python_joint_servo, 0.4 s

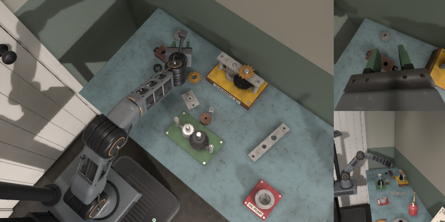R joints -2 34 84 -111 -28 -87, 705 110 133, 68 47 -57, 58 -82 1, 43. Torso joints 429. Base. Camera 287 -322 1251, 16 26 -95, 65 -76 -10
arm.servo_j([-0.040, 0.594, 1.471, -1.936, -0.495, -1.524])
arm.gripper.move(0.043)
torso.move(0.429)
base.move(0.000, 0.000, 0.000)

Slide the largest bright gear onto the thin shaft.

arm.servo_j([-0.134, 0.852, 1.169, -2.016, -0.457, -1.390])
